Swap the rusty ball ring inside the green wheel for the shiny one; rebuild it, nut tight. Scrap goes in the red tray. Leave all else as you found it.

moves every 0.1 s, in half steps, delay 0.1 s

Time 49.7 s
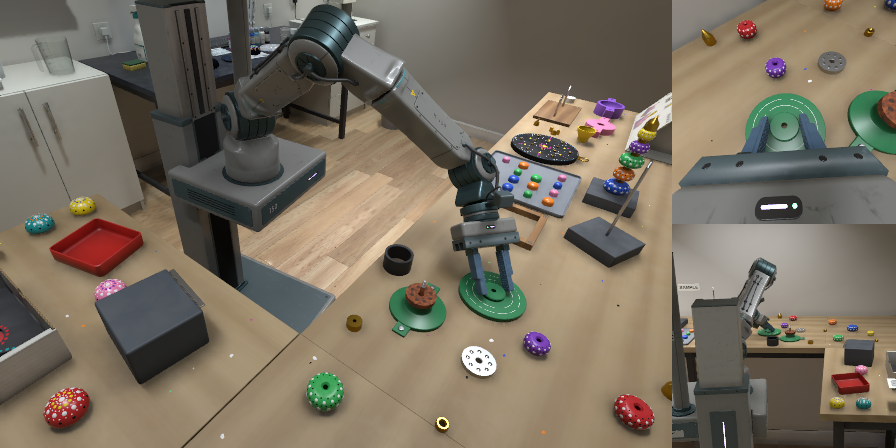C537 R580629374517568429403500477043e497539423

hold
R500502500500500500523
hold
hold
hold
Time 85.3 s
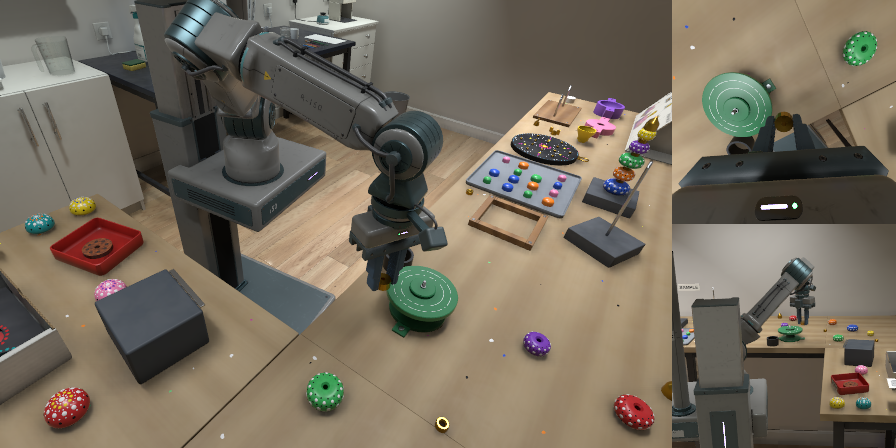C537 R525611360500600500412500452025e454536410

R551496518500464500500
R553498519500464500500
R551502520500462500500
R547506517500464500500
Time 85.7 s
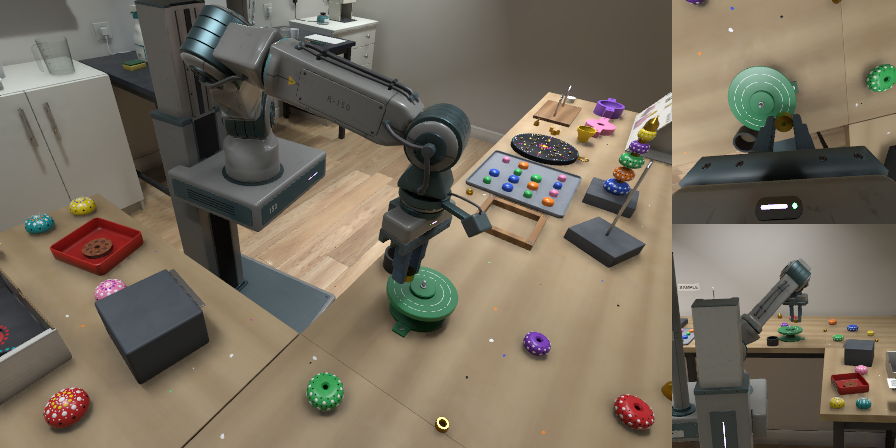C537 R535610364500600500428500430025e460539408

R537516512500474500500
R526524509500484500500
R511520504
hold
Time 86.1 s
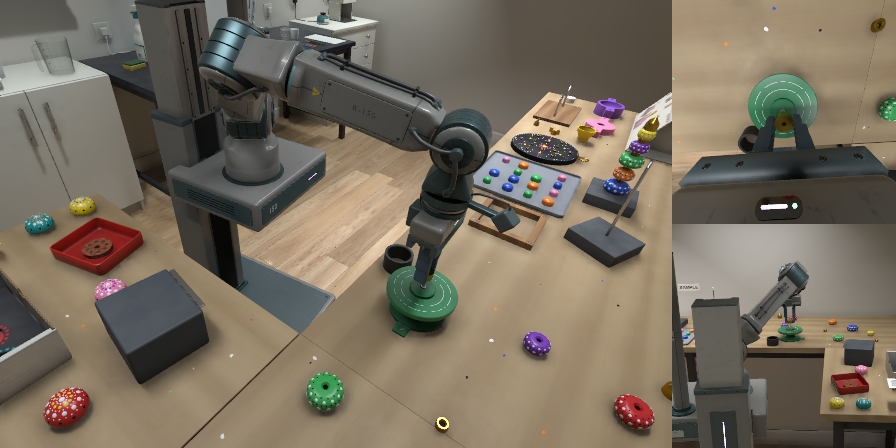C537 R543613366499600500443500418025e466543407

hold
hold
R500506500
R500514498
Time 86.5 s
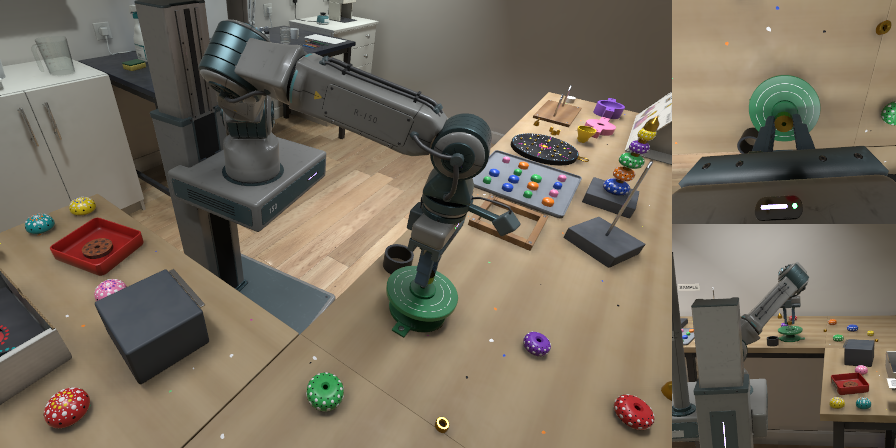C537 R543614367500600500444500417025e466543406

R500518498
R500516500
R500510500
hold
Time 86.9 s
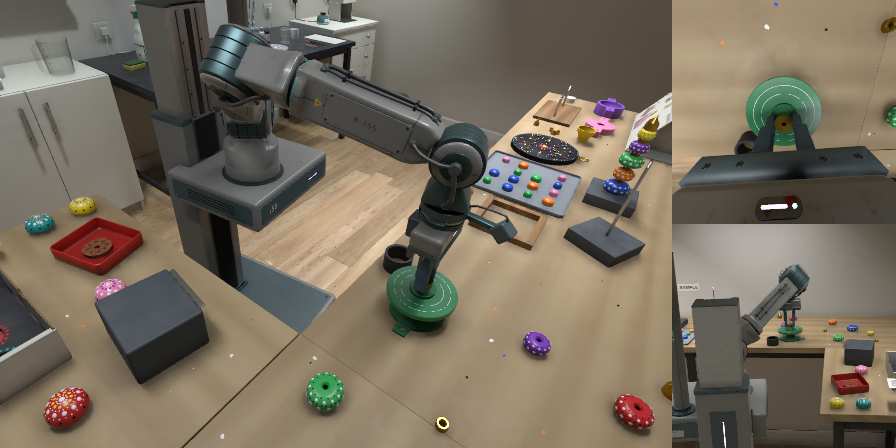C537 R543617366500600500444500417025e466544406

hold
R500504500500544500500
R500504500500590498500e508486510
R500504500500614498500
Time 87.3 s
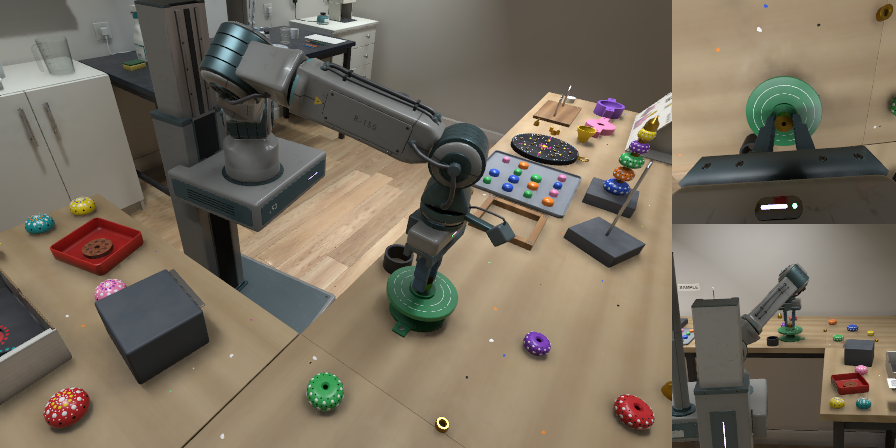C537 R543617366500600500429500430025e466544406

R500504500500616498500
R498504500500618500500
R498504500500618500500
R498504500500616500500e516482517
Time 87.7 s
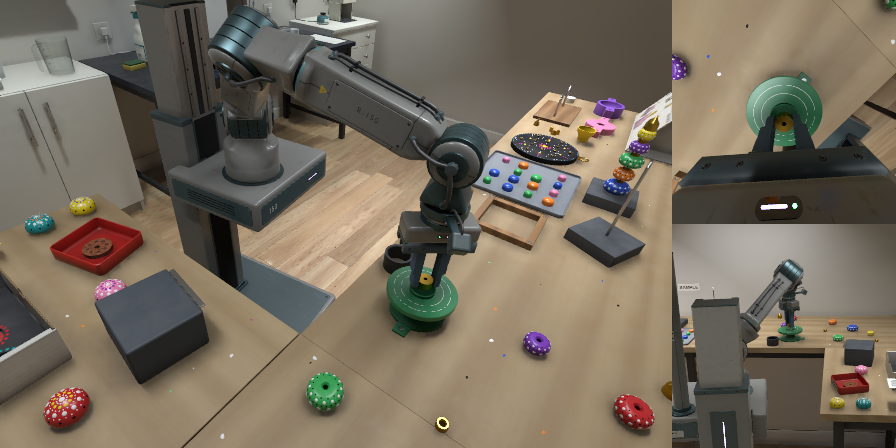C537 R543617366500600500400500504025e469539410

R498504500500616500500
R498504500500616500500
R498504500500618500500
R498504500500618500500
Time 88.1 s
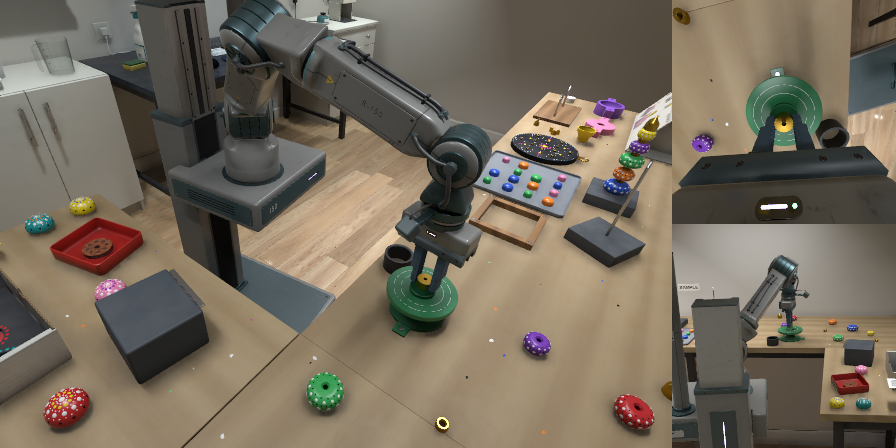C537 R544617366500600500434500575025e473535414

R496504501500618498500e516484519
R496504501500616498500
R496504501500616500500
R497504503500616500500
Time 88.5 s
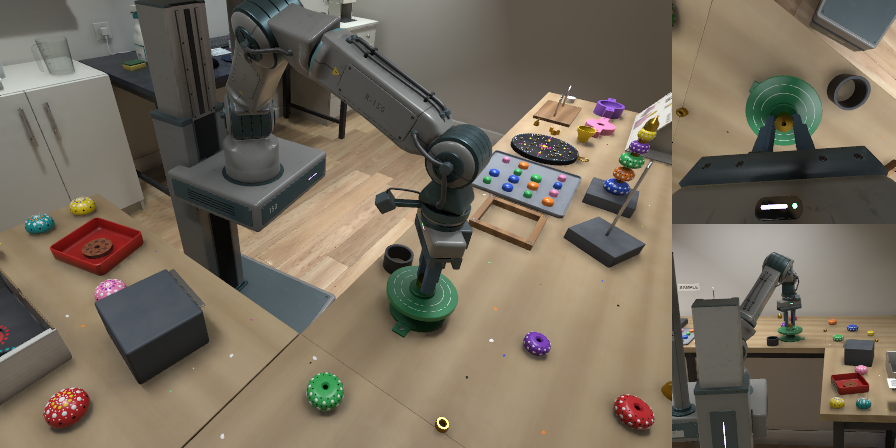C537 R544617366501600500509500600025e477532418

R497504503500618500500
R497504503500618500500e520492516
R497504503502616500500
R497502503502616500500
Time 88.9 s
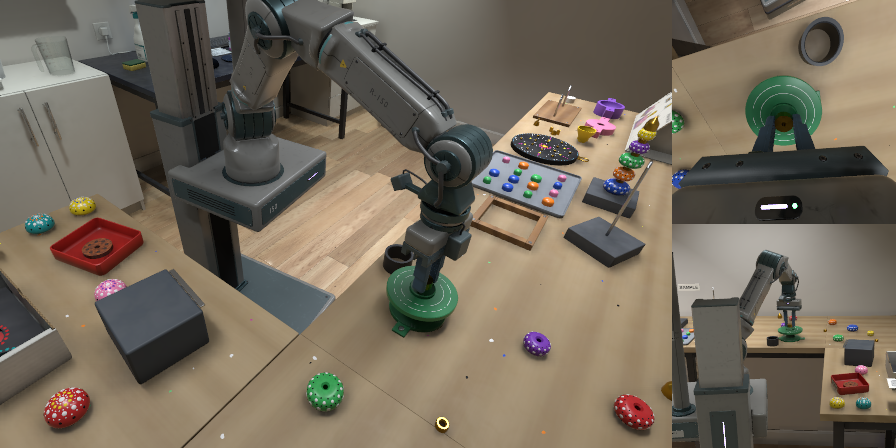C537 R544617366500600499579500561025e481529422

R497502505502616500500
R497502505502618500500
R499502504502618500500
R499502504502616500500
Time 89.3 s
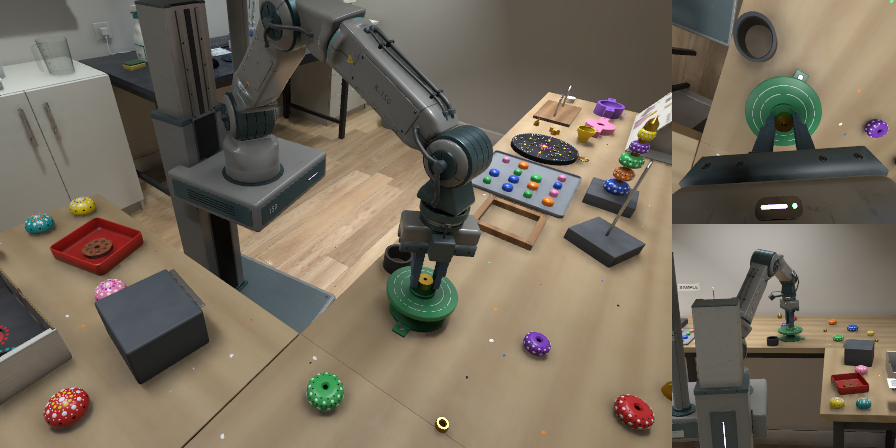C537 R543618366500600499599500484025e486528426

R499502504502616500500
R499502504502616500500e519498514
R501502504500616498500
R500502502500616498500
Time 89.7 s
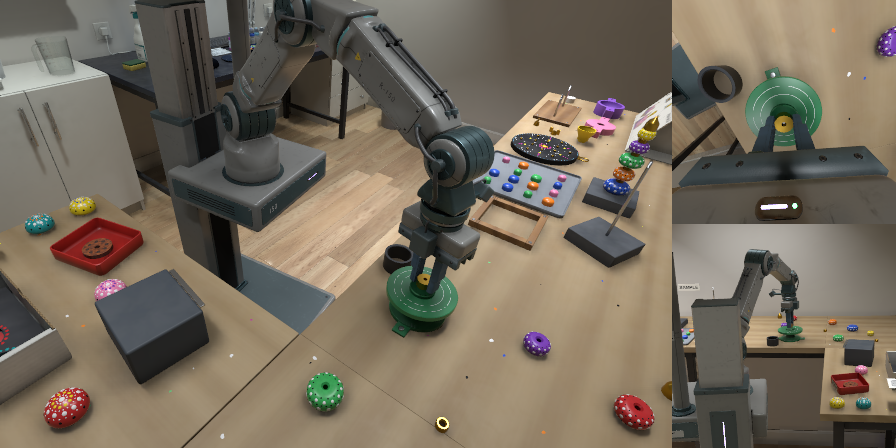C537 R543618366500600500556500417025e491527430

R500502502500618498500
R500502502500618498500
R500502502500616498500
R500502502500616498500e519502514
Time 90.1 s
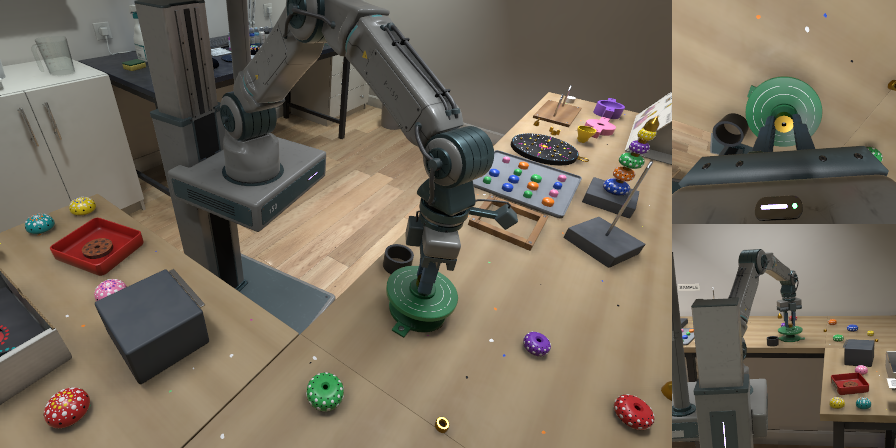C537 R543618366500600500478500402025e495527434

R500502502500608500500
R500502502500570500500
R500502502500530500500
hold
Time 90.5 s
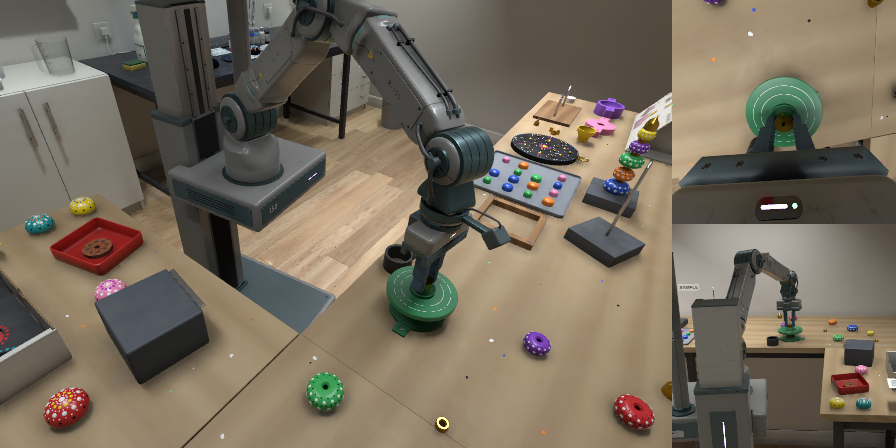C537 R543618366500600500426500433025e499528437

hold
R500502502500498500512
hold
hold
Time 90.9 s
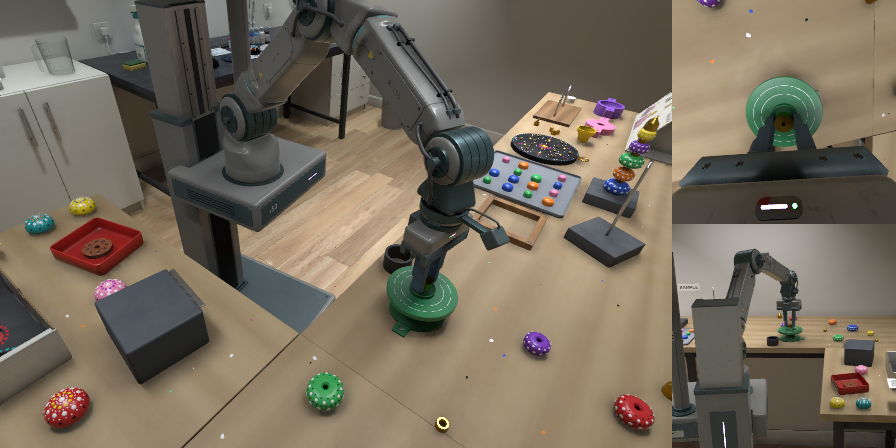C537 R543618366500600500425500434036e499528437

hold
R500500500500492500500
R500500500500456500500
R500500498500414500500
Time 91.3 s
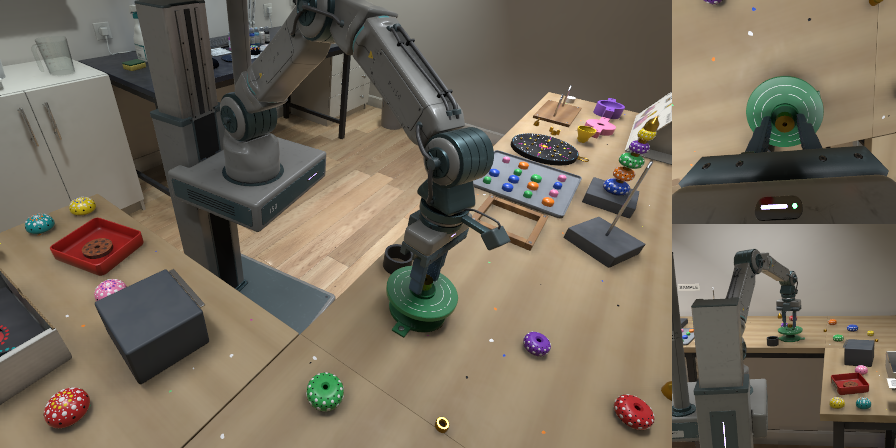C537 R543618367500600500429500430037e499528437

R500498498500390500500
R500498500500384502500
R500498500500384502500
R500500500500384502500
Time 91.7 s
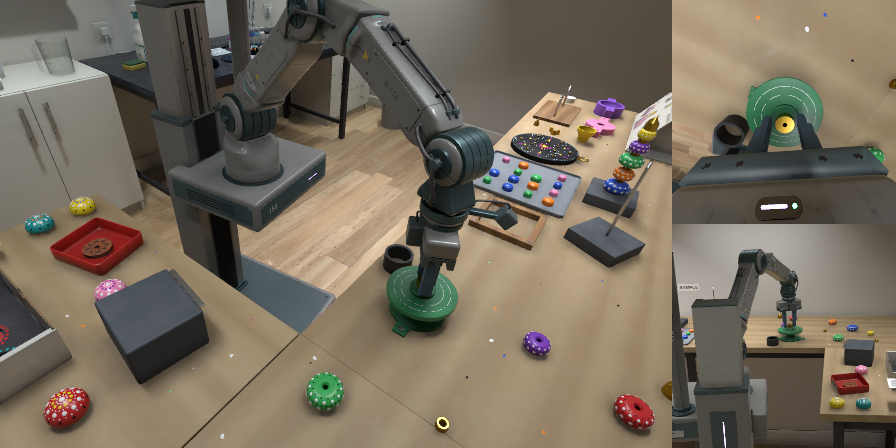C537 R543618367499600500497500400037e496527434

R500500498500386500500
R500500500500386500500
R498498500500386500500
R498500500500384502500
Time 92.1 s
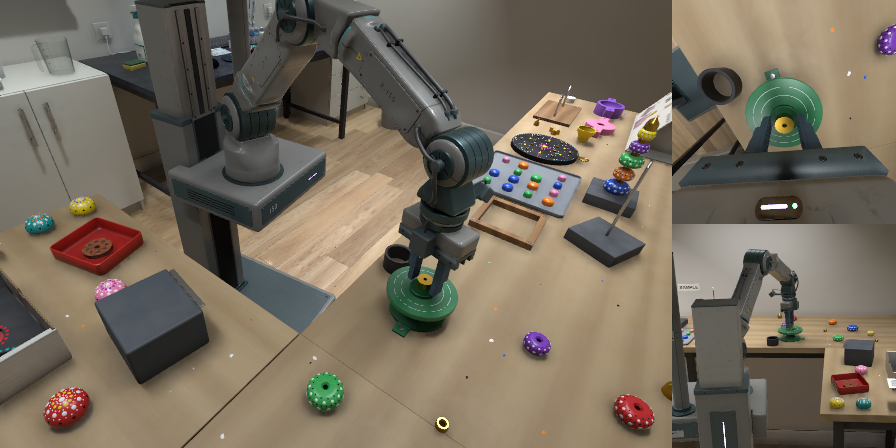C537 R543618366500600500571500429037e491527431

R500500500500384502500
R500500500500384502500e475506477
R500500500500386500500
R498500500500386500500
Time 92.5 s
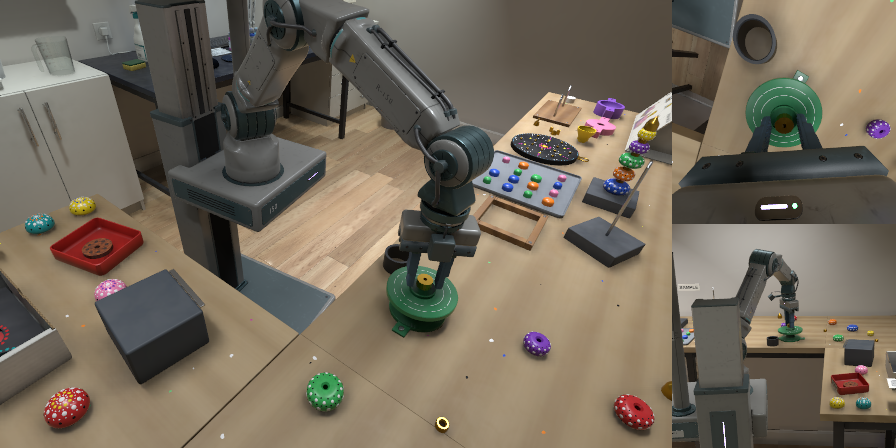C537 R543618366500600500600500503037e487528427

R500500500500386502500
R500500500500384502500
R500500500500384502500
R500500500500384502500e475512477
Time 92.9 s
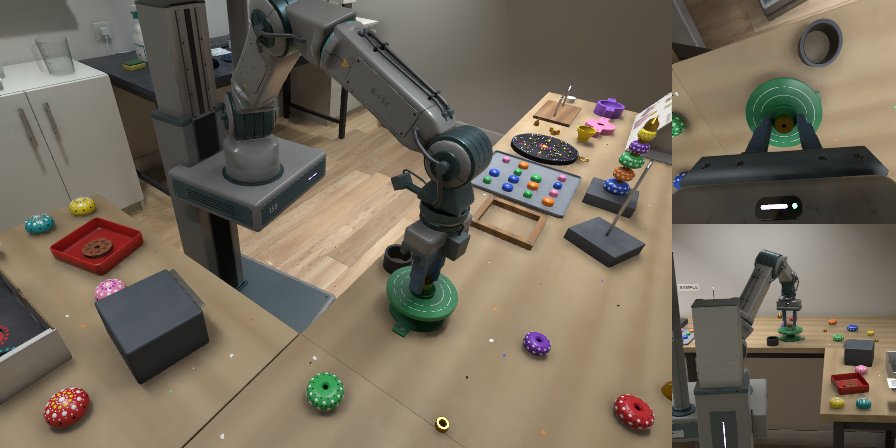C537 R543618366500600500566500575037e482529423

R500500500500386502500
R500500498500386502500
R500498500500384500500
R500500502500384500500
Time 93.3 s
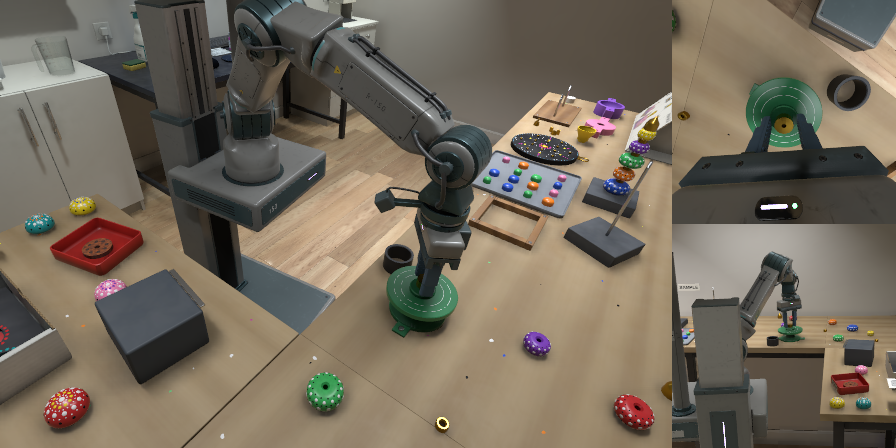C537 R543617366499600500491500600037e478531419

R500502500500386502500
R500500500500386502500e478520476
R500500500500384502500
R498500498500384502500
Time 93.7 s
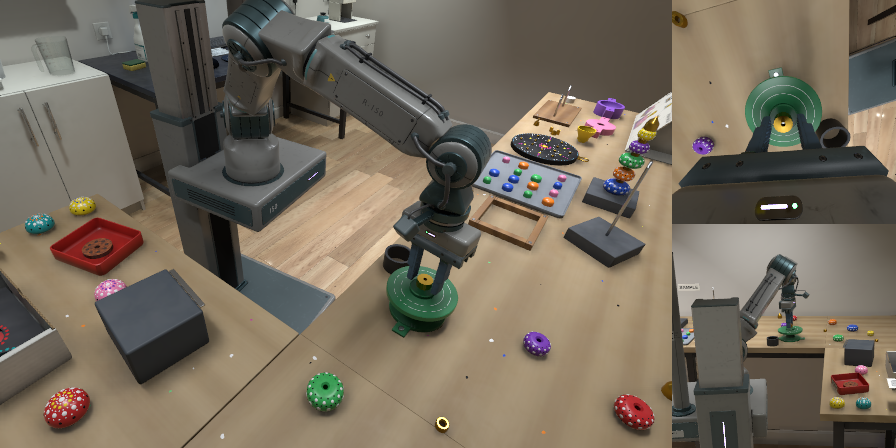C537 R543617366500600500421500562037e474534415

R500500502502386502500
R502500502502386500500
R500500500500384500500e479522478
R500500500500384500500
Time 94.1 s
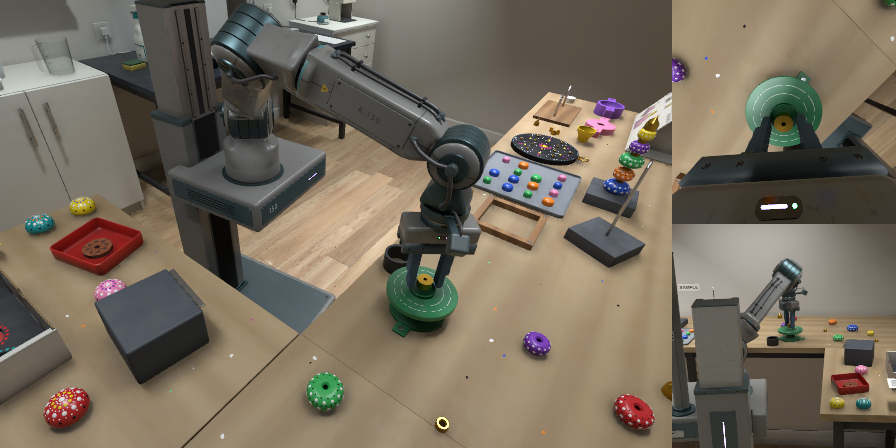C537 R543617366500600500401500485037e470538411

R500500500500386502500
R500500500500392502500
R500500500500430500500
R500500500500472500500
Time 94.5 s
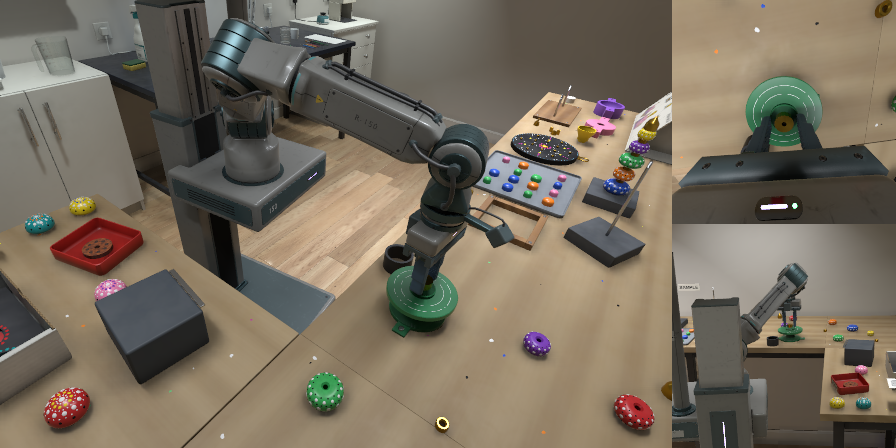C537 R543617366499600500440499420037e467543407

hold
hold
R500500500500500500463
hold
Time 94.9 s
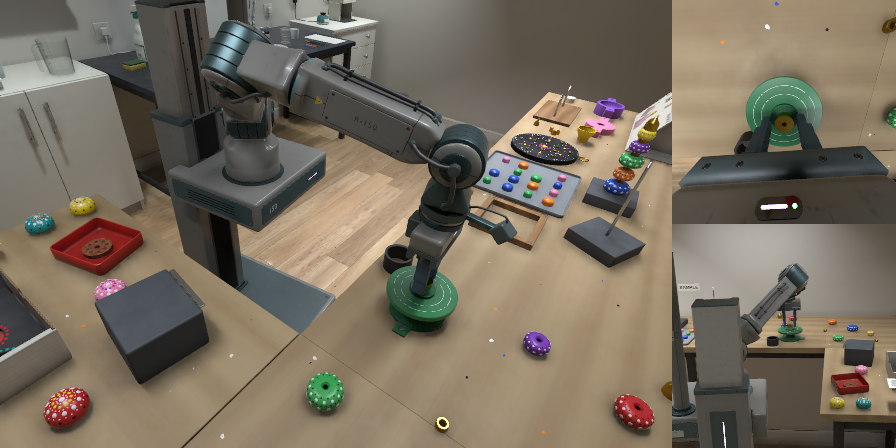C537 R543617366500600500444500417037e466543406

hold
hold
R500500500500508500500
R500500500500546500500e503496503
R500500500500588498500
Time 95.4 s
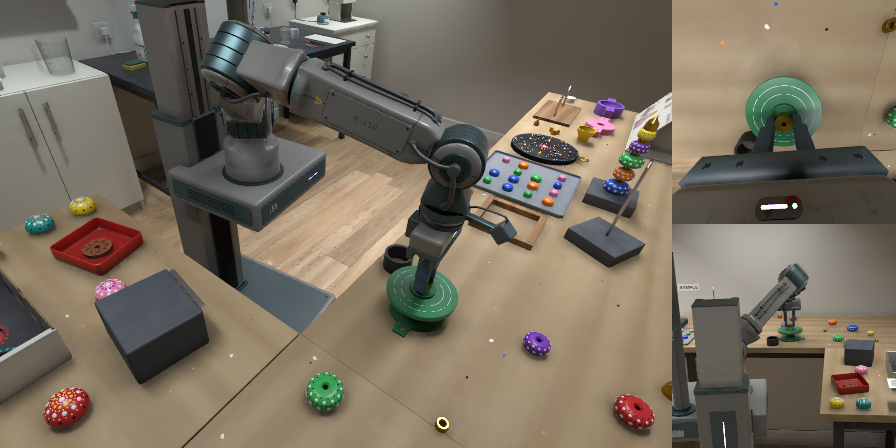C537 R543617366500600500443500418025e466543406

R500500500500610498500
R500500500500614498500
R500500500500616500500
R498500500500616500500e516480519
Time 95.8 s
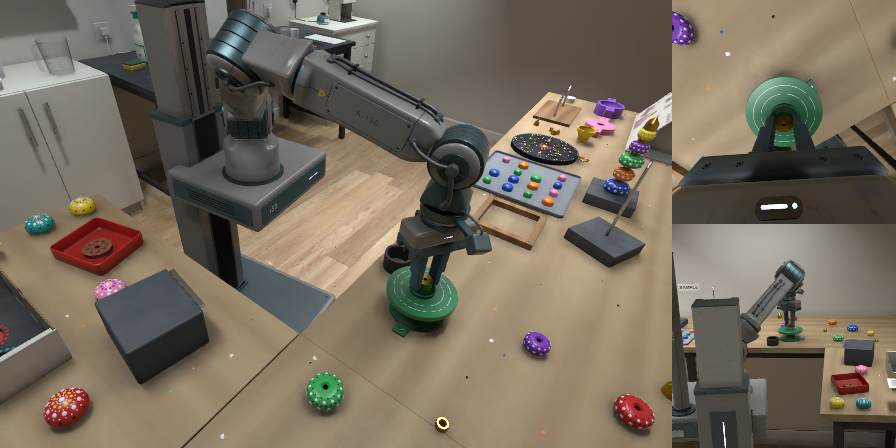C537 R543617366500600500404500473025e469539409

R498498500500616500500
R498498500500614500500
R498498500498616500500
R498498500498616500500
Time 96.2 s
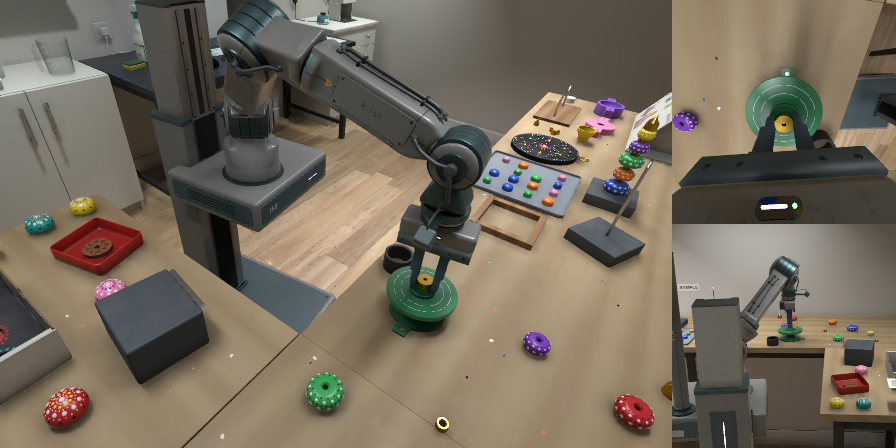C537 R544617366500600501415500552025e473535413

R498498500498616498500e516484519
R498498500498614498500
R496498501500614498500
R496498501500616500500
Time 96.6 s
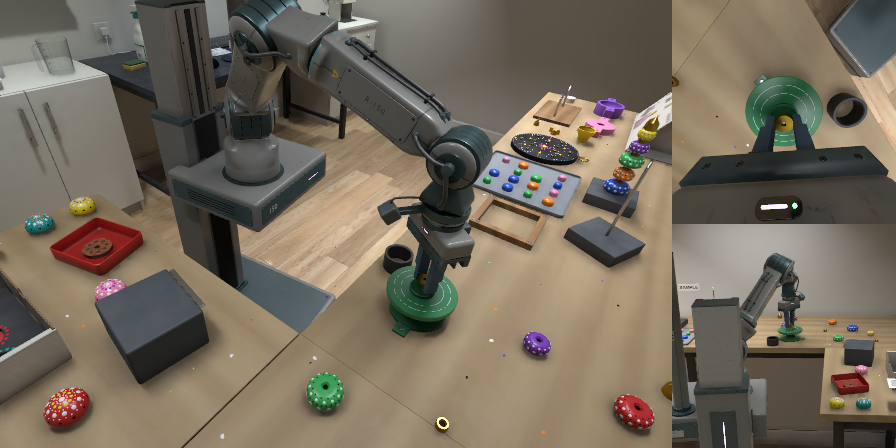C537 R544618366500600500479500598025e476532417

R496498501500616500500
R497498503500616500500
R497498503500616500500
R497498503500616500500e518492517
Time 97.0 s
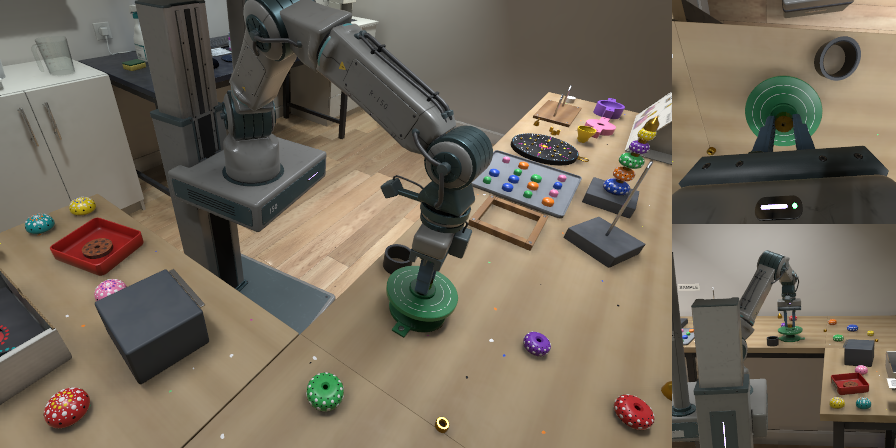C537 R544618366500600500557500582025e481530422

R497498503500614500500
R497498503502614500500
R498498502502616500500
R499498504500616500500
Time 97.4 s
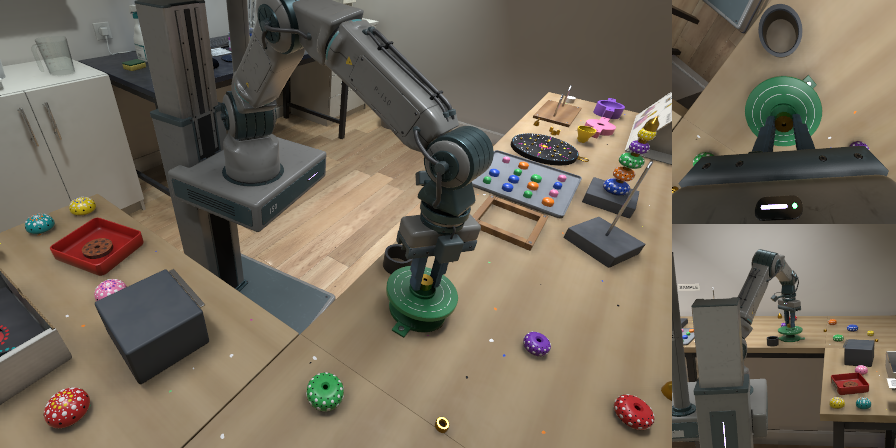C537 R543618366500600500599500515025e485528426

R499498504500614498500
R498498502500614498500
R498498502500616498500
R500498502500616498500e517498515
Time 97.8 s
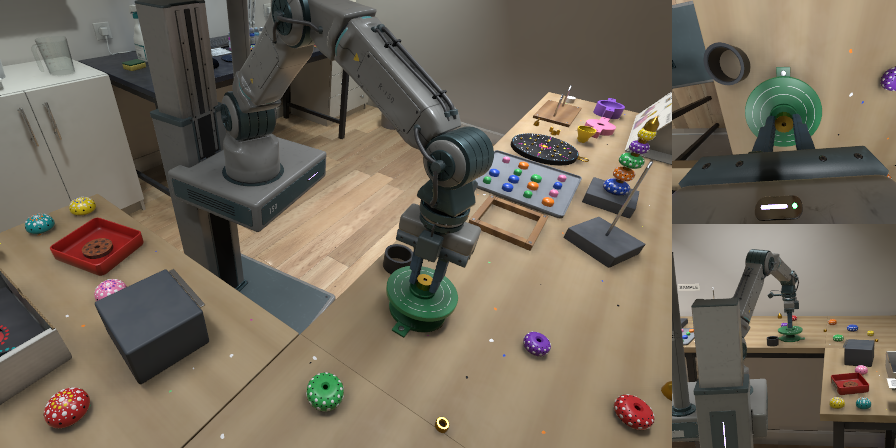C537 R543618366500600500578500438025e490527430

R500498502500616498500
R500498502500614498500
R500498502500614498500
R500498502500614500500
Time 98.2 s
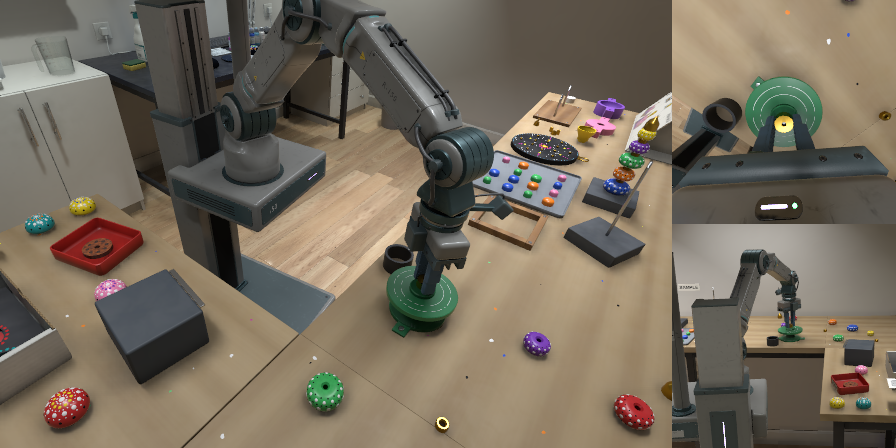C537 R543618366500600500508500400025e494527433

R500498502500616500500
R500498502500608500500
R500498500500570498500
R500498500500528498500
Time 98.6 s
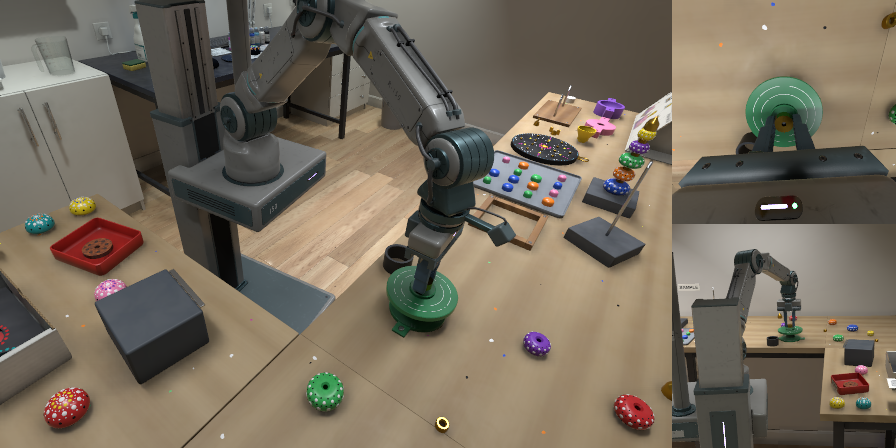C537 R543618366499600500434500425025e500528437

hold
R500498500500500500500
hold
R500498500500500500512
hold
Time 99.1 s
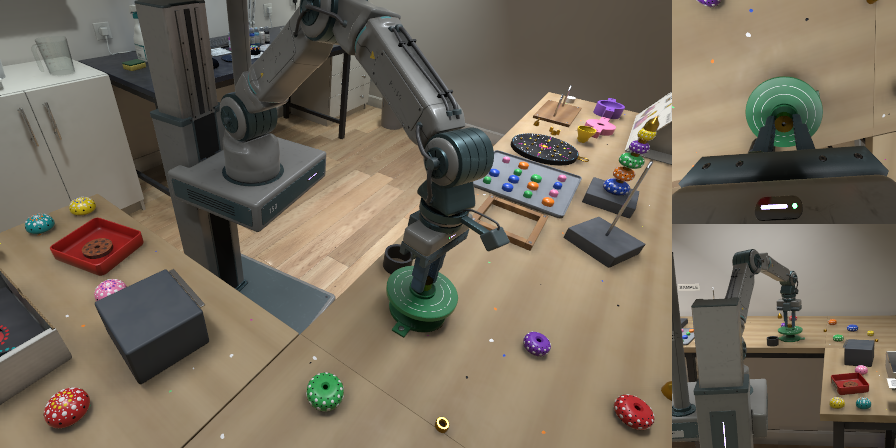C537 R543618366500600500425500433025e501528438

hold
hold
R500500500500492500500
R500500500500454500500
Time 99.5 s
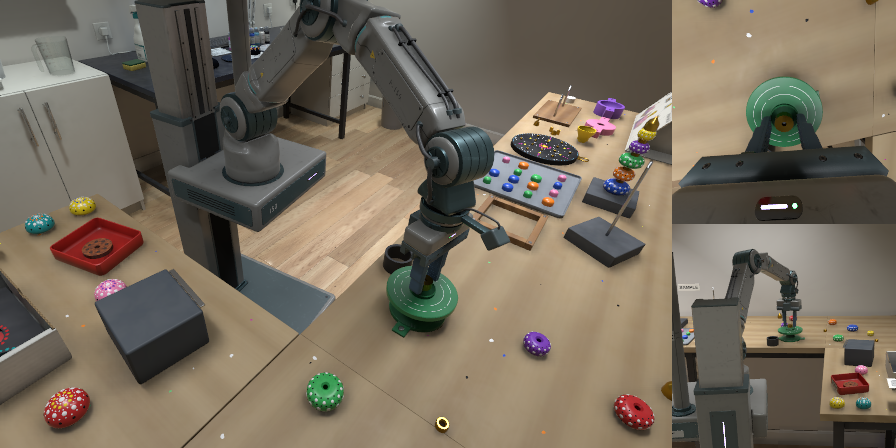C537 R543618366500600500426500433037e500528438

R500500500500414500500e476496483
R500500500500390502500
R500500500500386502500
R500500500500384500500
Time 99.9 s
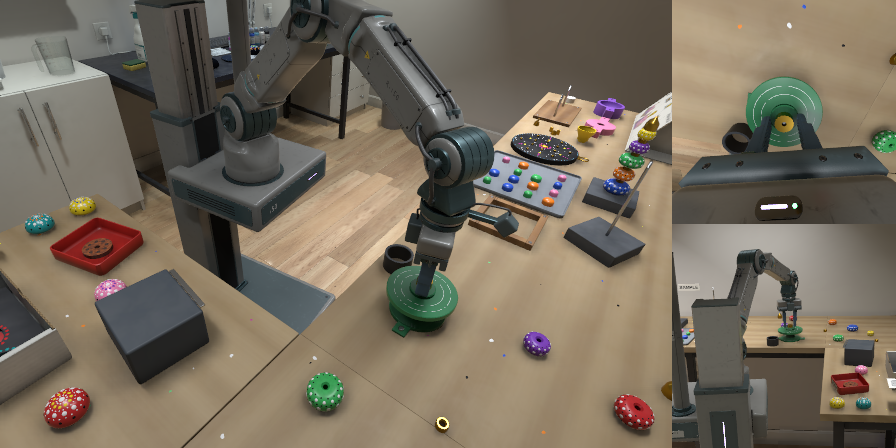C537 R543618366499600500477500403037e497528435

R498500500500384500500
R498498500500384500500
R502500502500386502500
R500500500500386502500e473502479
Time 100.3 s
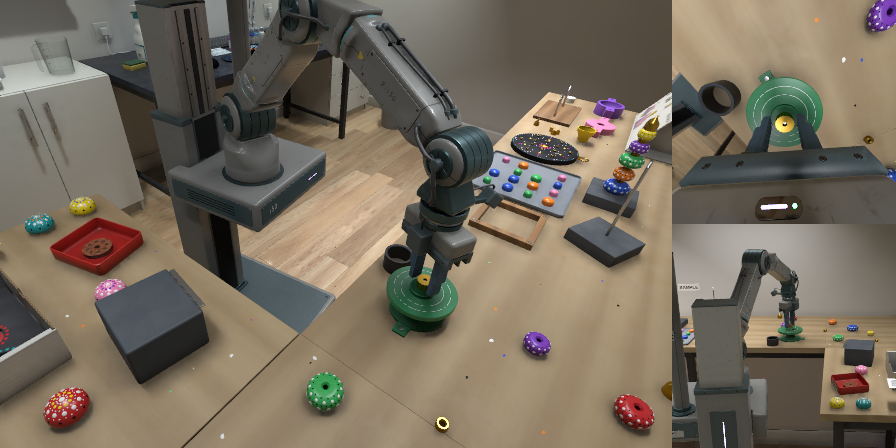C537 R543618366500600500555500417037e493527432

R500500500500384500500
R498498498500384500500
R500500500500386502500
R500502500500386502500
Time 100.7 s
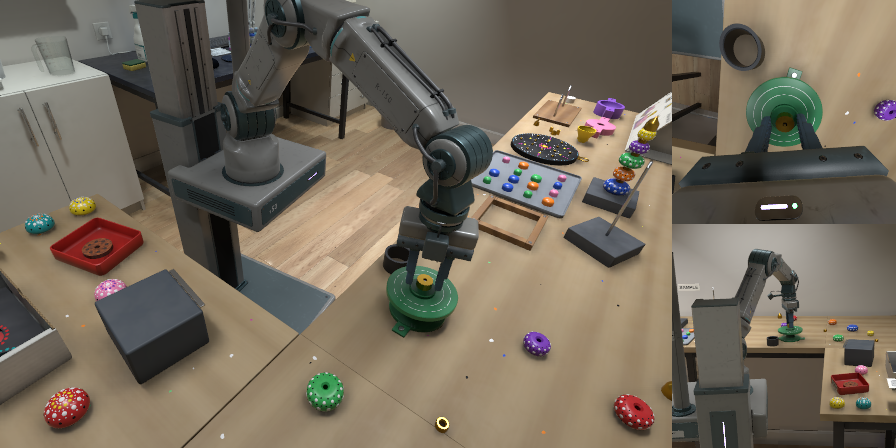C537 R543617366500600500599500483037e487527428

R500502500500384502500
R498500500500384502500e475508477
R500500502500386502500
R500500500500386500500
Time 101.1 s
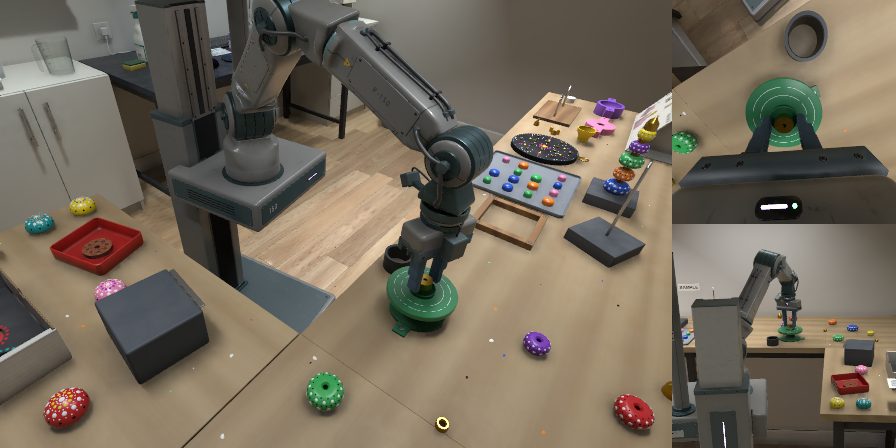C537 R543618366499600500580501560037e483529424

R500500500500384500500
R500500500500384502500
R500500500500386502500
R500500500500386502500e476516476
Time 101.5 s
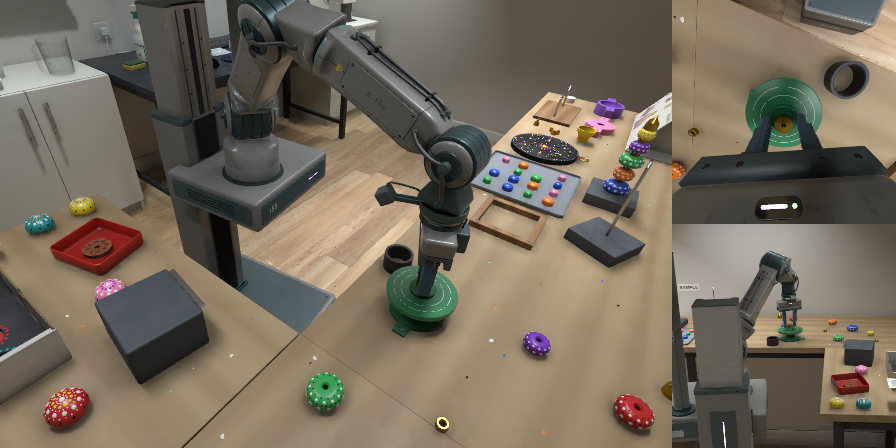C537 R543618366500600500511500599037e479530420

R500500500500384502500
R500500500500384502500
R500500500502386502500
R500500500502386502500
